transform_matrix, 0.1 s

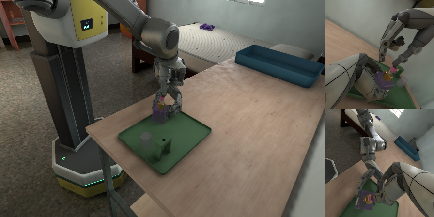R 545 -163 124, -3 -10 -99, 27 96 -10, 14, tips 15 29 134, 16 72 136, 7 47 80, -11 44 71. L 538 -178 50, -11 -92 -38, -99 12 0, 47, tips 13 -17 134, 25 -80 135, 7 -79 135, -10 -78 131. Camera 702 -732 478, -23 77 -59, 94 34 8
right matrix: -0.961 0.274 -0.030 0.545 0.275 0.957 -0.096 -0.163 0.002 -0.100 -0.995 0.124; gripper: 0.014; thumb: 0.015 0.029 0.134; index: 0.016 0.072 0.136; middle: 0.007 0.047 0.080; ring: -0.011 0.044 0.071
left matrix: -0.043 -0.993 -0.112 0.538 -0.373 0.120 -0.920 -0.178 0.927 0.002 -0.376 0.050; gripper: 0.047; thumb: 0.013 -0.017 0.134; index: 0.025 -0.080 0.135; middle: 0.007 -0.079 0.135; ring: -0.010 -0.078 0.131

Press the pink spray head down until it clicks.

right matrix: -0.961 0.273 -0.035 0.544 0.276 0.957 -0.093 -0.164 0.008 -0.099 -0.995 0.116; thumb: 0.015 0.030 0.134; middle: 0.006 0.047 0.080; ring: -0.011 0.043 0.070
left matrix: -0.044 -0.993 -0.112 0.538 -0.372 0.121 -0.920 -0.178 0.927 0.001 -0.375 0.050; gripper: 0.032; thumb: 0.010 -0.052 0.125; index: 0.024 -0.060 0.131; middle: 0.006 -0.069 0.132; ring: -0.010 -0.073 0.130
